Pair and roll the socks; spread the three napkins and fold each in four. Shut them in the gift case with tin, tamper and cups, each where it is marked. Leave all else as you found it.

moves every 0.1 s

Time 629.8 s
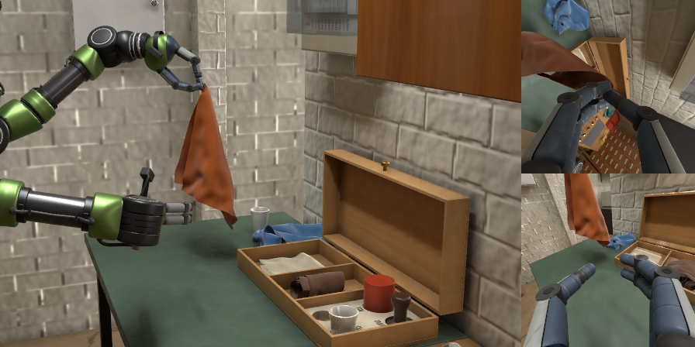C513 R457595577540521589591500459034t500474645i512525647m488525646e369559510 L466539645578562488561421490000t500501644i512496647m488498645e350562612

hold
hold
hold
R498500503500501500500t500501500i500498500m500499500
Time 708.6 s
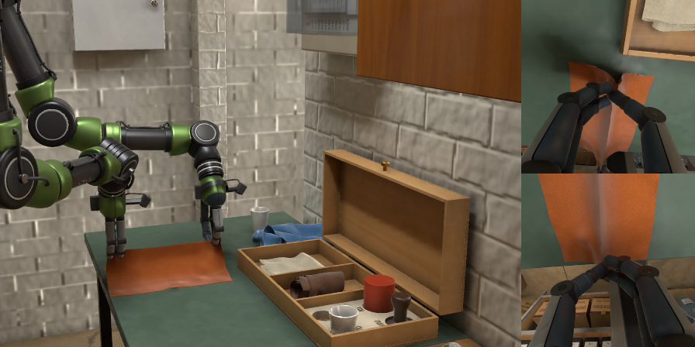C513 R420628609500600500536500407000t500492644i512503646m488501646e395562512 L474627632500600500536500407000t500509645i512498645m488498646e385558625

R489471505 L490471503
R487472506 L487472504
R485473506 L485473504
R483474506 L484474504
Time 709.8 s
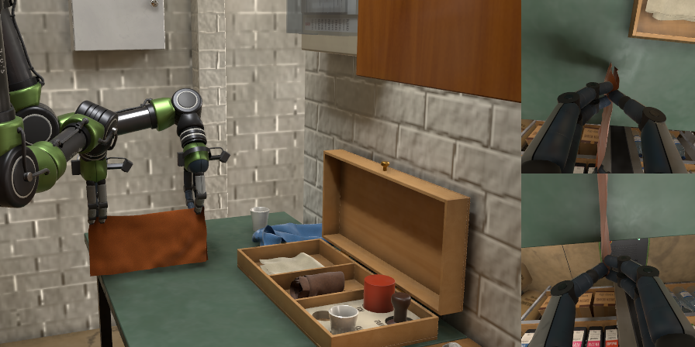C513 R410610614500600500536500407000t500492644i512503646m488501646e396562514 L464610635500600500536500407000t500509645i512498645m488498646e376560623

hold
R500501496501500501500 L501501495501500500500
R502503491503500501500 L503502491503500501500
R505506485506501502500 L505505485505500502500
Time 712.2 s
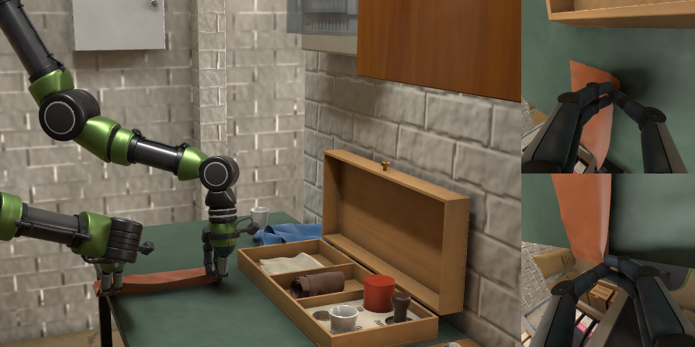C513 R422638582481584550530554421000t500493644i512503646m488502646e374559500 L476638603482587546531549419000t500509645i512498645m488499646e401551608

R504510487505500502500 L504509487
R502506492 L502505492502500501500
L500502496501500500500
hold
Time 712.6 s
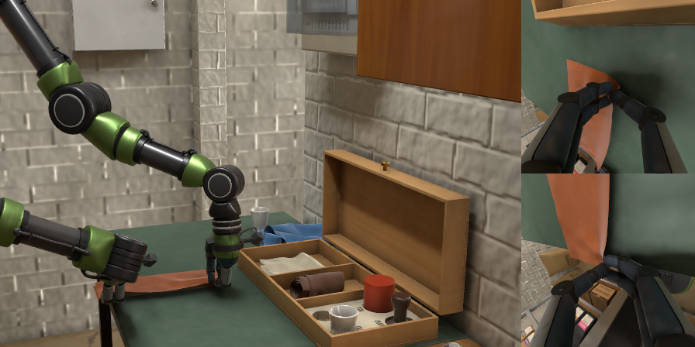C513 R423641578479582554529558424000t500493644i512503646m488502646e374559503 L478640599481585549530553421000t500509645i512498645m488499646e407547604

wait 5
R499500501 L499500501
hold
hold
hold
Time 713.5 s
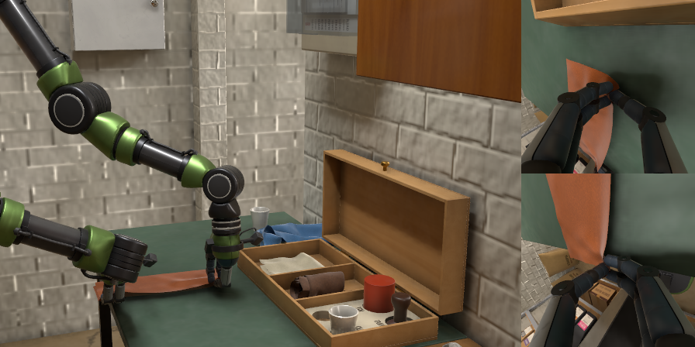C513 R423641578479582554529558424000t500493644i512503646m488502646e374559503 L478641599481585550531553421000t500509645i512498645m488499646e407547604

R499501500498500499500 L499500500498500499500
R500502499496500498500t500515492i500489494m500489494 L499501499496500498500t500482491i500510495m500512493
R500502497491500496500t500501498i500503498m500503498 L500502498492500497500t500497497i500496499m500497498
R500501496488500495500t500489501i500513500m500516500 L500501497489500496500t500509500i500486501m500488499
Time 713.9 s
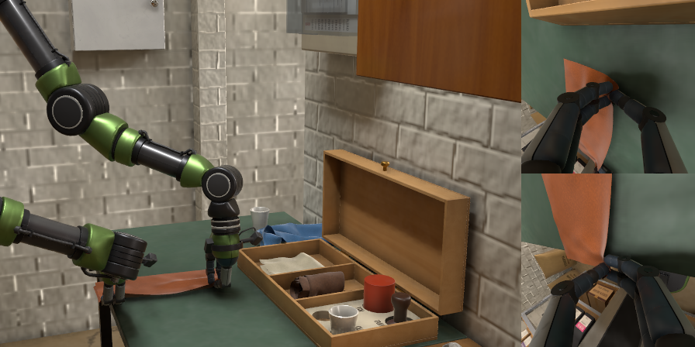C513 R424641578481584550530554421000t500493644i512504646m488503646e374559502 L478641599482587546531549419000t500509644i512497645m488497646e405548605

R500500495484500494500t500486502i500516501m500517501 L501500495486500495500t500513501i500482502m500482501
R501500494482500493500t500485503i500515502m500516502 L501501494483500494500t500513502i500484502m500482502
R502501493480500492500t500493501i500508501m500508501 L502500493482500493500i500492501m500490501
R503502492479500492500t500498500i500507501m500503500 L501502492481500492500
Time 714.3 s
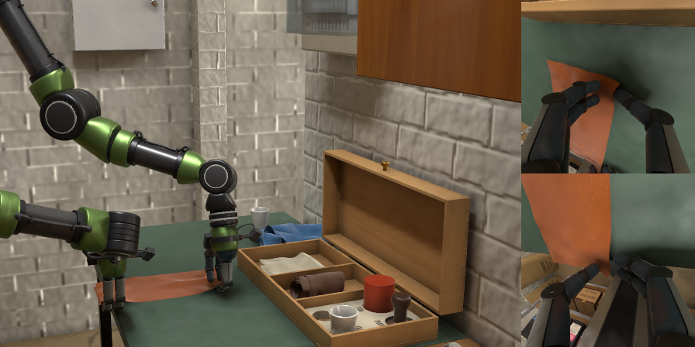C513 R424642576487594532534534412022t500478646i512516645m488520647e373558498 L479641597488595529534532411021t500518644i512480647m488480647e400552609

R503502493479500492500i500507502 L502502493480500492500t500506502
R502501494479500491500i500509503 L502501494480500492500t500506502
R501500497479500491500i500509503 L500501497480500493500
R500499499480500492500i500510503 L499500499482500493500
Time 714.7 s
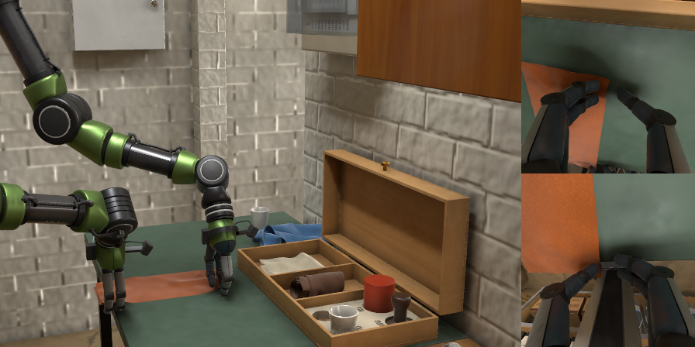C513 R425642573497600508536508407023t500479645i512518646m488520647e377558494 L480642594497600507536508407026t500523646i512480647m488480646e394554613

R499499500486500495500 L499500500487500495500
R499499500i500507502 Lt500500499
Ri500499500 Lt500498499
Ri500496499 Lt500497499
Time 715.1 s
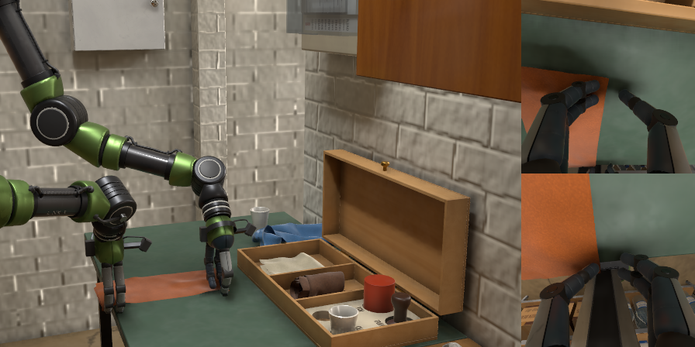C513 R426642573501600495536495407027t500478645i512526648m488520647e381559494 L480642594501600496536495407027t500523646i512480647m488480646e392555615

Ri500495499
Ri500496499
Rt500501500
hold
R499497500 L499496500
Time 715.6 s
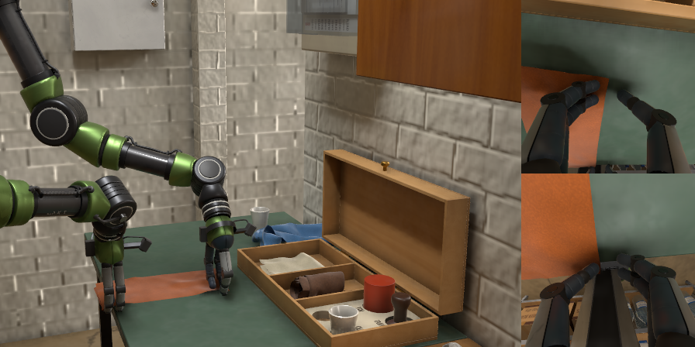C513 R426642573501600495536495407024t500479645i512520647m488520647e381559494 L480642594501600496536495407025t500521645i512480647m488480646e392555615

R499491500 L499490500
R499485500501500500500 L499485500501501500500
R499482500 L499482500
R500481501502499499500 L499481502501501499500
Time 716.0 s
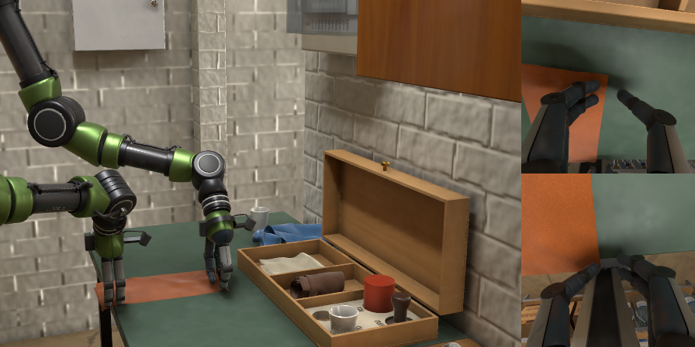C513 R426638573501600496536496407024t500479645i512520647m488520647e380559493 L480638594501600496535496406025t500521645i512480647m488480646e391556615

R502481502502498497500 L497480505502502498500
R506481506502496495500 L495480513503503495500
R511481511503495493500 L491480522504505493500
R516481516504493491500 L488479533505506491500
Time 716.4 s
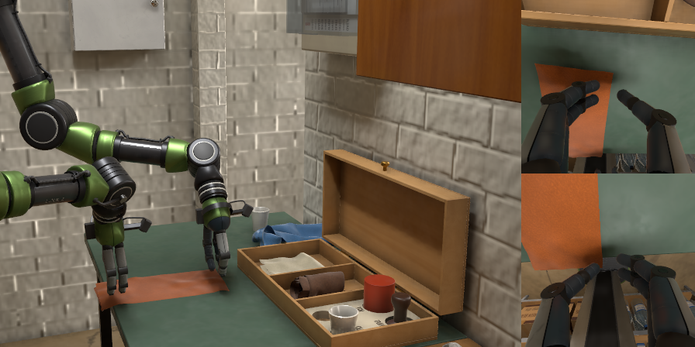C513 R428632574506600499539497408024t500479645i512520647m488520647e379558492 L479631597506600499532497405025t500521645i512480647m488480646e385558616

R521480520504492489500 L485479543506508489500
R525480524505490487500 L483479550507509487500
R529481526505490485500 L481480554509509486500
R531482527505489483500 L480481556510510486500
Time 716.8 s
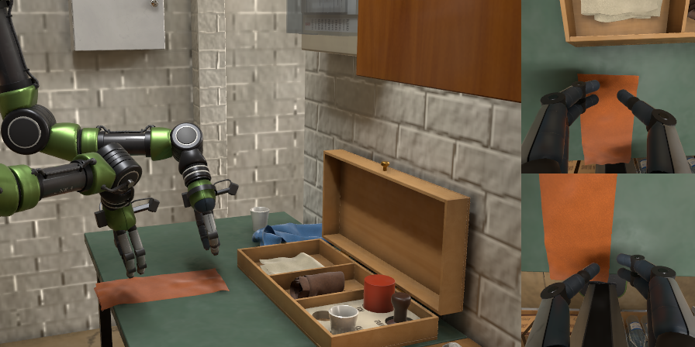C513 R436626582520598506548495413024t500479645i512520647m488520647e382560495 L474624613521598505522500403025t500521645i512480647m488480646e373561618

R532482527504488482500 L480481556511512485500
R531483526503486482500 L481482553512513486500
R530484524501485482500 L483483548513514486500
R528485520500485482500 L485485539515515487500
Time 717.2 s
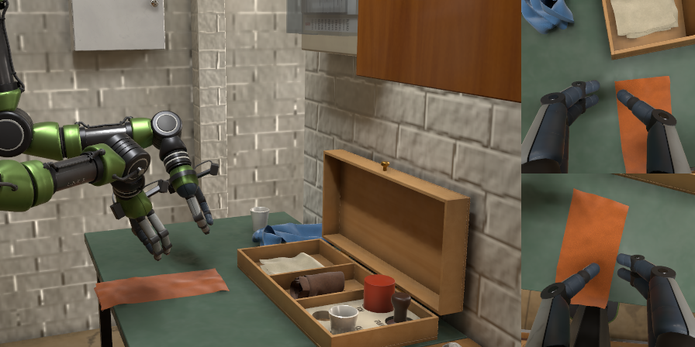C513 R448620591538592514560487421024t500479645i512520647m488520647e386561500 L468618632538591513509510401025t500521645i512480647m488480646e362562618

R524487516499484482500 L488487529515516489500
R522488510497484483500 L491488519516516491500
R520489505495483485500 L494489513515516493500
R520489500493483487500 L494490508515517495500
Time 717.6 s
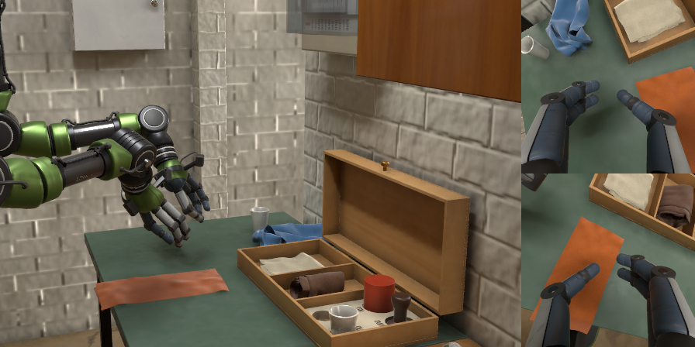C513 R456616596552583520570472434024t500479645i512520647m488520647e388561503 L465614640552583520492528404025t500521645i512480647m488480646e356562616

R521489496491483489500 L495490506514517497500
R522489492490483491500 L495490505514517500500
R523489489489483492500 L495491505513517502500
R523489486488483494500 L495491505513517504500
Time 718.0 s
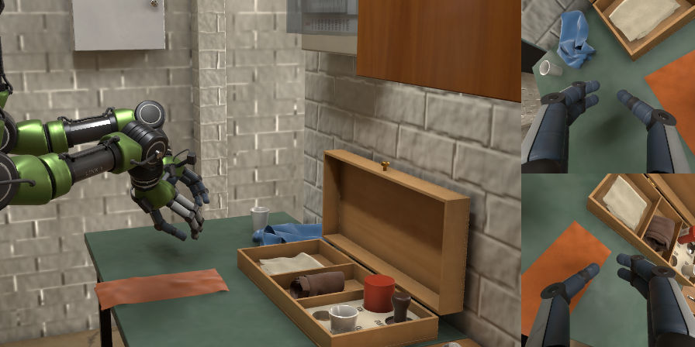C513 R464612594557579522577457453024t500479645i512520647m488520647e390562507 L464611643558579521474543413025t500521645i512480647m488480646e355562616

R523490484488484494500 L495491505513516504500
R523490482488484495500 L495491504513516504500
R523490482488484495500 L495491503512516504500
R522491481488484495500 L495492502512516505500
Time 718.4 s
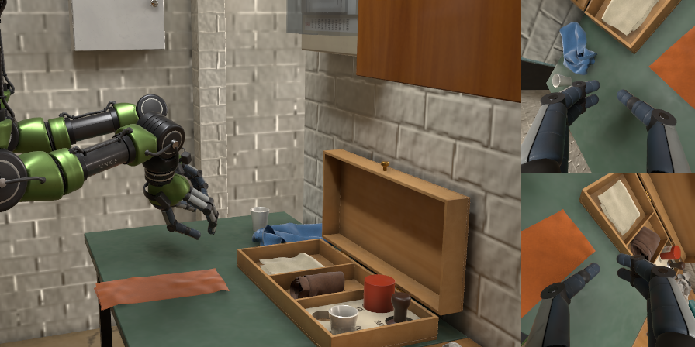C513 R472609588558578523581447475024t500479645i512520647m488520647e393562510 L462608644559578522456553427025t500521645i512480647m488480646e356562616

R520492482488485495500 L495493501512515505500
R518493482488485495500 L495493501512516505500
R516494483487484495500 L495494501512516504500
R514494485487483495500 L495495501513516504500
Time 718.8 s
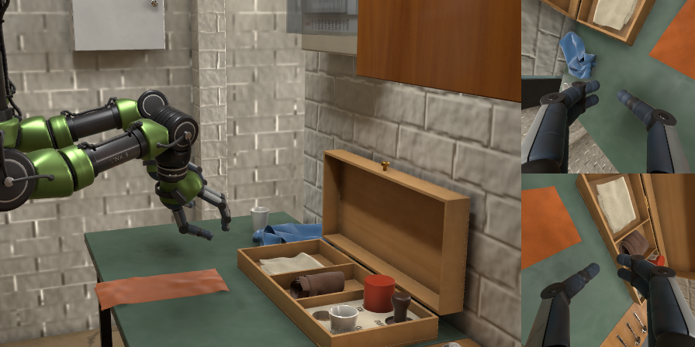C513 R479606582558578523581441498024t500479645i512520647m488520647e395562513 L461606645558578522441559445025t500521645i512480647m488480646e357562617

R512495488487483495500 L495496500513517505500
R508497491487483495500 L496497499513517505500
R504498494487483494500 L496498499513517505500
R502499497486483494500 L497499499514517505500
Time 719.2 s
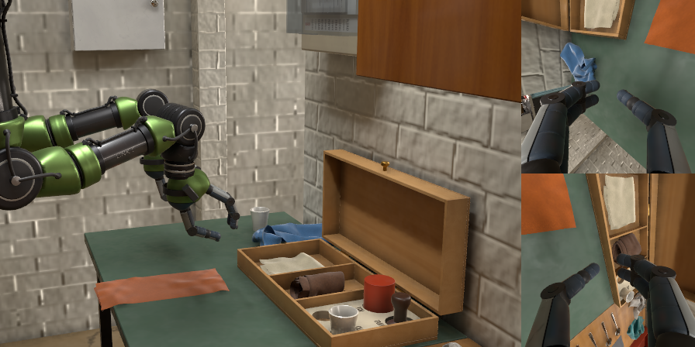C513 R482605579558578523575438523024t500479645i512520647m488520647e398562515 L460605645559578522429562467025t500521645i512480647m488480646e357562617

R500499499486483494500 L496499499514518505500
R499499499486483495500 L496499498514518505500
R498499499486482495500 L496499498514518505500
R498499499486482494500 L496499498514518505500
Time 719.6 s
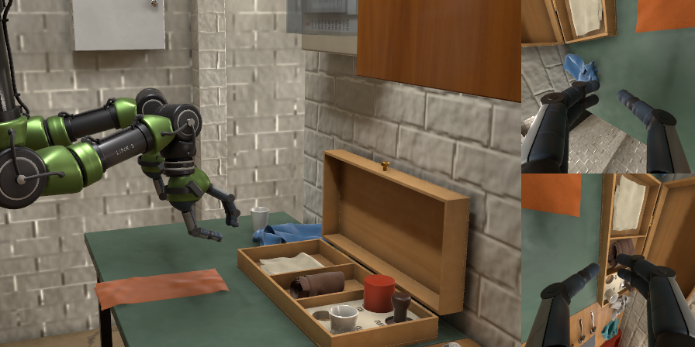C513 R482605579558578522563439548024t500479645i512520647m488520647e398562516 L459605645559578522421561494025t500521645i512480647m488480646e356562616

R498500499486481494500 L496499498514518505500
R497500499486481494500 L496500498514519505500
R497500499486481495500 L496500498514519506500
R497499499488485495500 L497500499512515505500
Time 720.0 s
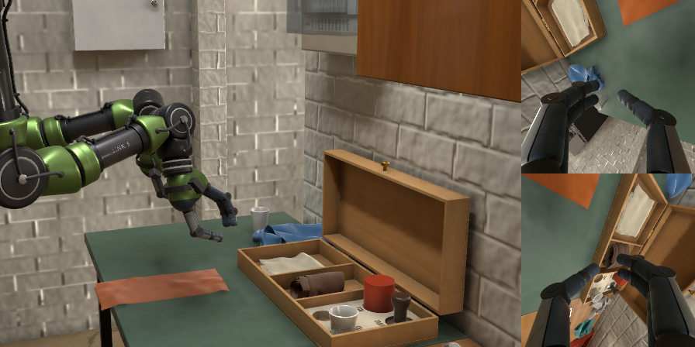C513 R482605578558578523546445570024t500479645i512520647m488520647e398562516 L458605644559578522419555521025t500521645i512480647m488480646e354562616

R498499499493491497500 L498499499508509503500
hold
hold
hold
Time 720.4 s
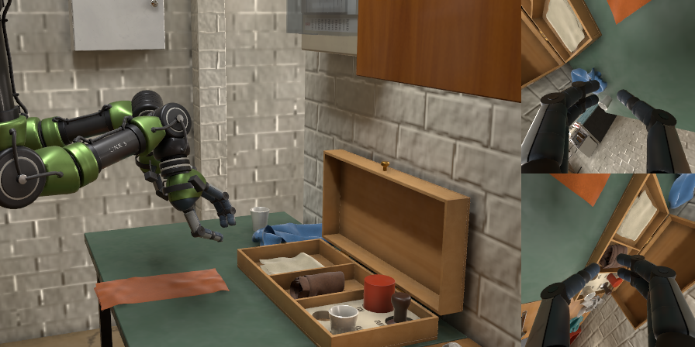C513 R482605578559578523539448576024t500479645i512520647m488520647e398562516 L457605644558578523420551531025t500521645i512480647m488480646e354562616

hold
hold
L499500499
R499499499
hold
L499499499
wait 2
R498500499495494498500t500496500i500504500m500504500 L498499499504507501500t500504500i500496500m500497500
R498500499490487496500 L497499499509513503500
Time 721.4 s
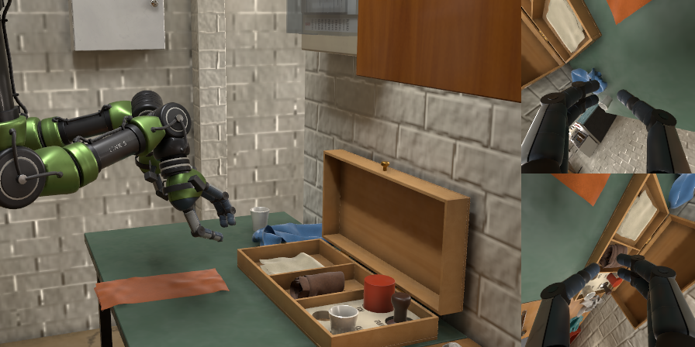C513 R482605578559578523538449578025t500479645i512521647m488521647e398562516 L457605644559578522420551533026t500522645i512479647m488479646e353562616

R497500498487483495500t500496500m500503500 L496500498513517505500m500497500
R496499498486481494500 L496500498514518505500
R496499499486481494500 L495500498515519505500
R496499499486481494500 L495499498515519505500
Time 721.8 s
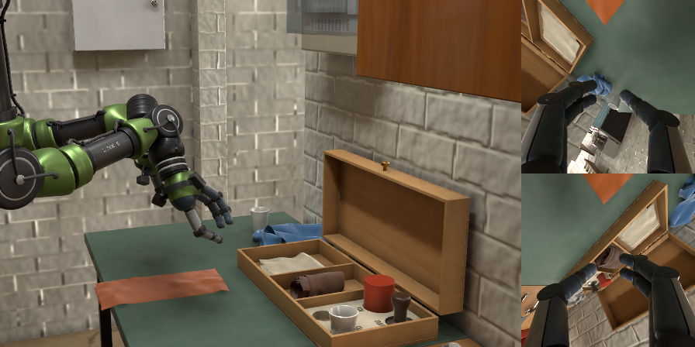C513 R481605578559578523517461590032t500475645i512524647m488524647e396562514 L456605643559578522427539556032t500525645i512476647m488476646e350562616

R496499499485481494500 L495499498515519505500
R496500498485481494500 L495499498515519506500
R496500498486481494500 L495500498515519506500
R495500498486481494500 L495499497515519505500
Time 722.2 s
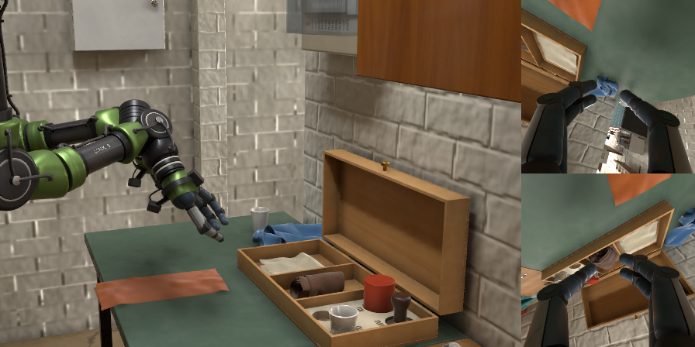C513 R480605577559578523493477597032t500475645i512524647m488524647e395562512 L455605643558578522440523576032t500525645i512476647m488476646e347562617

R495499498486482494500 L494500497514519505500
R495499498486482494500 L494499497514519505500
R495499498486482494500 L494499498514518505500
R495500498486481494500 L494499497514518505500
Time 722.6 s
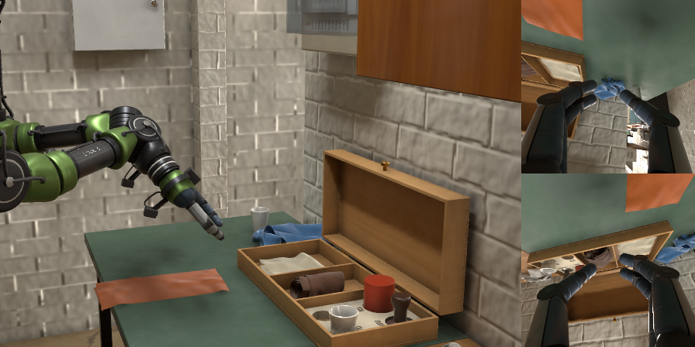C513 R478605577559578522471494596032t500475645i512524647m488524647e393562509 L453605642559578522458506590032t500525645i512476647m488476646e342561617

R493500498486482494500 L493500496514518505500
R492501498486482494500 L492501495514518504500
R490502499487482494500 L491502494514518504500
R488503499487482494500 L490503492514518504500
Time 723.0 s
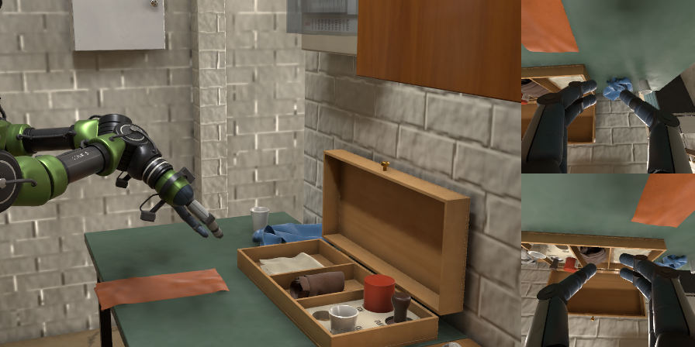C513 R476605576559577522452512587032t500475645i512524647m488524647e391562505 L451605641559578523478489597032t500525645i512476647m488476646e336560619

R486504499487482495500 L489504491514518505500
R485505500487483495500 L489505490514518505500
R485506500487483495500 L489506489513517504500
R484506501487483494500 L488506488513517504500
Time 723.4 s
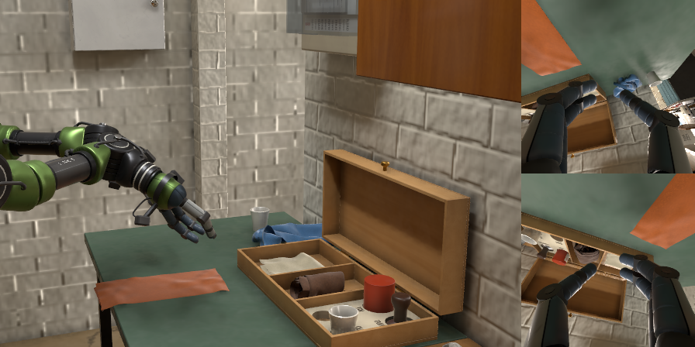C513 R471607577559577522437528572032t500475645i512524647m488524647e389561500 L448607638559577523499472596032t500525645i512476647m488476646e330558621

R483507501488483494500 L488507488513516504500
R483507502488484494500 L488507487513516504500
R482508502488484495500 L489507487512516504500
R483507503488484495500 L490508487512516504500
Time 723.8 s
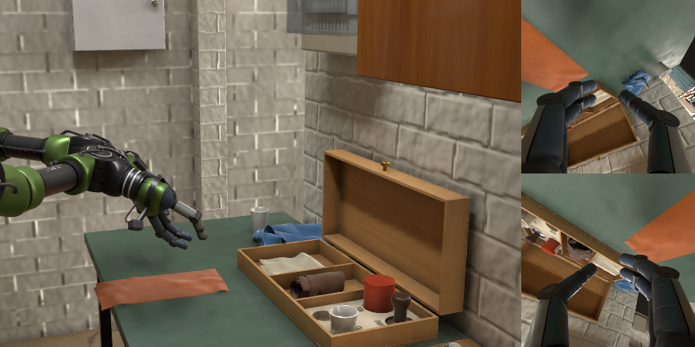C513 R466609577560577522427542554032t500475645i512524647m488524647e389560495 L444609633560577523519459589032t500525645i512476647m488476646e325556624

R484507503489485495500 L491508487512516504500
R484507503489485495500 L491507487512515504500
R485507504490485495500 L492507487511515503500
R486507504490486495500 L493507487511514502500
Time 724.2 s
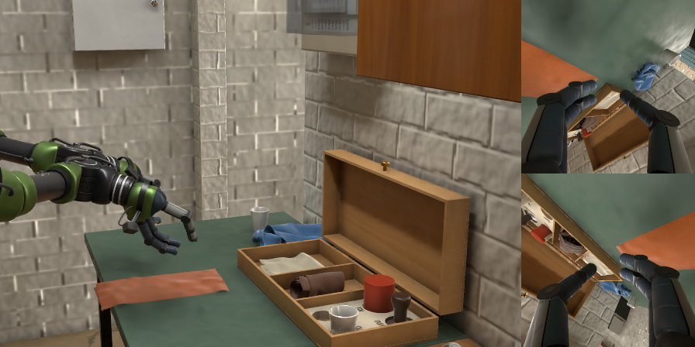C513 R461612579560576523422552534032t500475645i512524647m488524647e389559491 L441612629560576523536448578032t500525645i512476647m488476646e322555628

R488507504490486494500 L494507488511514502500
R489506506491486494500 L496506488511513502500
R490506506491487493500 L497505488511513501500
R490506507492487493500 L497505489511513501500
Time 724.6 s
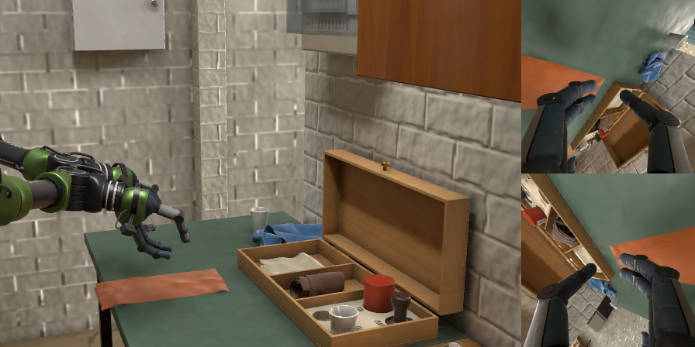C513 R457614580562575524422560515032t500475645i512524647m488524647e390559489 L440614625562575524548440564032t500525645i512476647m488476646e321554631

R490506507492488493500 L497505488510512500500
R490506507493488493500 L498506488510512500500
R490505508493489493500 L498506487510511499500
R490505508493490493500 L499506487510511499500
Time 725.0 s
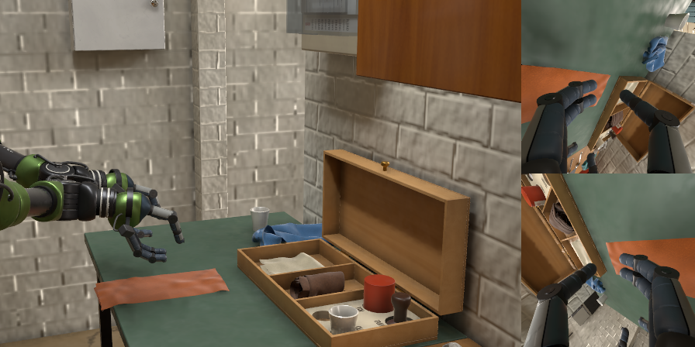C513 R454616583565571526426568498032t500475645i512524647m488524647e392559488 L439616621565572524556433548032t500525645i512476647m488476646e322554634

R491506509494491493500 L499506487509510499500
R491506510494491493500 L500505486509509499500
R492506510495491493500 L500505486508508498500
R491505511495492494500 L501505486508508498500
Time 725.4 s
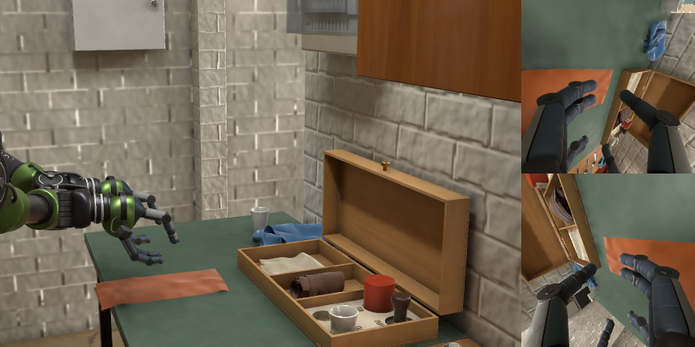C513 R451618586568568528433573486032t500475645i512524647m488524647e393559489 L439618617569568524560428534032t500525645i512476647m488476646e324554637

R492505511496493494500 L502506486508507498500
R492505511497494494500 L502505487507506498500
R495504507498495496500 L501503490
R497502504 L500502495502503499500
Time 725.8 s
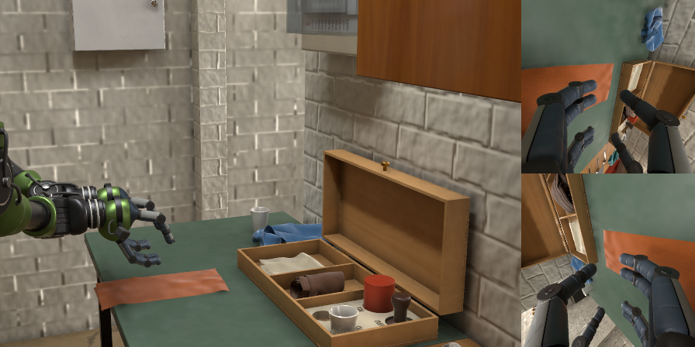C513 R448620590570564530439576478032t500475645i512524647m488524647e395560492 L440620612572565525560424524032t500525645i512476647m488476646e327555638

hold
R499500500500500500500 L500500499
L500500499500500500500
hold
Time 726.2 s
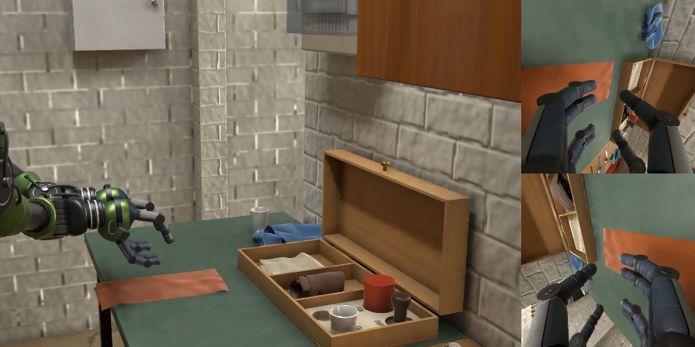C513 R448620590570564531440577477032t500475645i512524647m488524647e395560492 L440620612573564524560423523032t500525645i512476647m488476646e327555638

hold
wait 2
R501500500 L500500501
hold
hold
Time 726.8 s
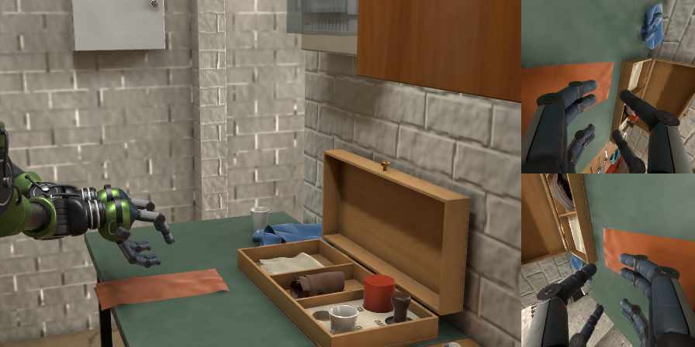C513 R448620590570564531440576477032t500475645i512524647m488524647e395560492 L440620612573564524560423523032t500525645i512476647m488476646e327555637

hold
B499500500
B492500500
B478500500
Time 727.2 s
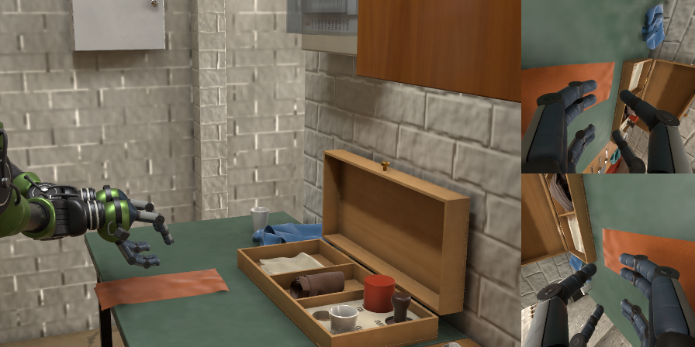C513 R447621590570565531439576477032t500475645i512524647m488524647e393560492 L439620612573565524560424523032t500525645i512476647m488476646e326555637

B463500500
B452500501
B445500501
B443500501
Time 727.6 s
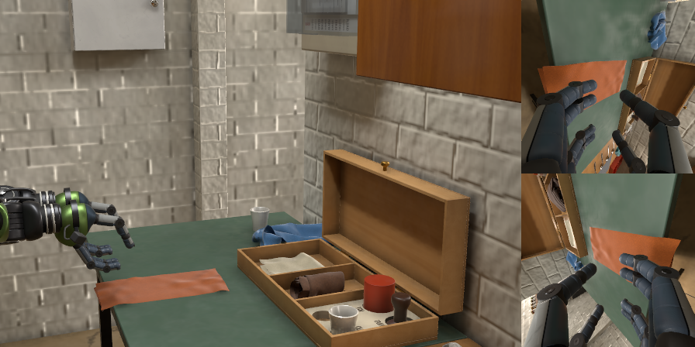C513 R425620582570564531440577477032t500475645i512524647m488524647e375560484 L417620604573564524560423523032t500525645i512476647m488476646e307555631

B447500501
B456500500
B468500500
B483500500
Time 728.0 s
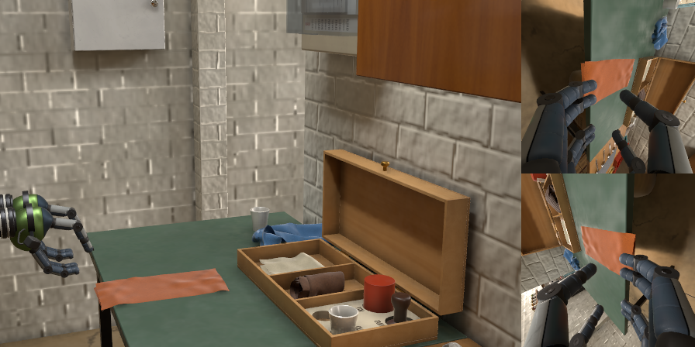C513 R408620576570564531440577477032t500475645i512524647m488524647e357560478 L400619597573564524560423523032t500525645i512476647m488476646e289555623

L504502501
hold
hold
hold
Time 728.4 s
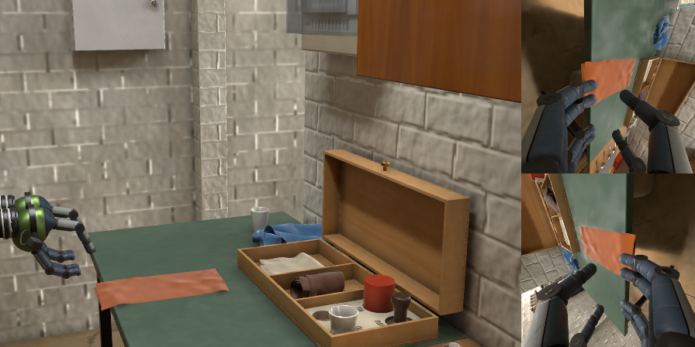C513 R410620576570565531440576477032t500475645i512524647m488524647e356560477 L401620598573564524560424523032t500525645i512476647m488476646e288555623

hold
hold
R500503499 L500503499
R503509500 L503509500
